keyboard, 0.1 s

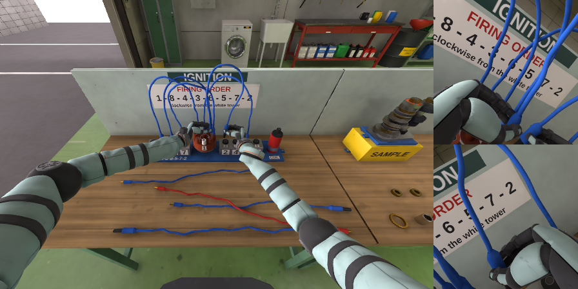R 48 458 560, -77 19 60, 62 0 79, 12, tips 13 26 105, 17 51 105, 3 50 106. L -32 428 532, 94 20 27, 28 0 -96, 10, tips 13 -25 104, 17 -48 106, 4 -48 105. Base. Head 0 38. Camera 610, 0 70 71, 100 0 0

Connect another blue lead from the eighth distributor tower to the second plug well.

R> f2 k1 l1 x12 L> f2 x10
